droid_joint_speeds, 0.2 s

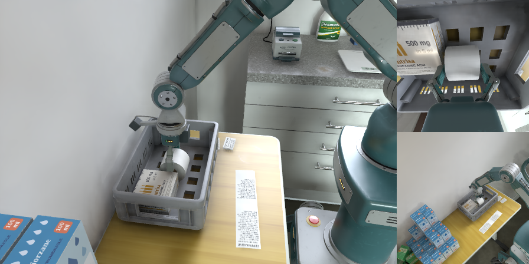R joints -11 42 95 0 42 9, 555 107 62, 1 0 -100, 5 -100 0, 63. Camera 359 673 580, 18 -79 -59, -98 -21 -2

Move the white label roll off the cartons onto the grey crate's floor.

[0.00, -0.05, 0.00, 0.00, 0.06, 0.00, 0.10]
